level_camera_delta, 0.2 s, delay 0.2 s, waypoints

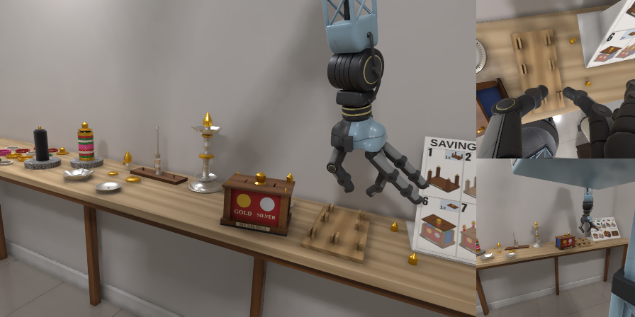R 306 213 681, 25 95 18, 77 -8 -63, 28, tips 0 -26 176, 30 125 157, 0 24 178, -30 124 158. Base. Camera 363, 1 23 97, 100 -6 0

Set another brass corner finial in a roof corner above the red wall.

R594562427499530499501t500500500i500500500m500501500r500502498 B500500500
